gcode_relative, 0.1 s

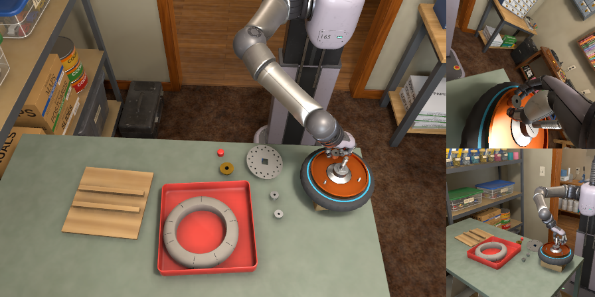R 513 -12 122, 0 -1 -100, -32 95 -1, 28, tips 12 19 104, 20 60 105, 5 60 105, -8 34 55. Base. Camera 1128 -301 984, -58 -3 -81, -5 100 0

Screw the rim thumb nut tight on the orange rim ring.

G91 G1 X0.0 Y0.0 Z0.0 A0.0 B0.1 C0.5 S28.4
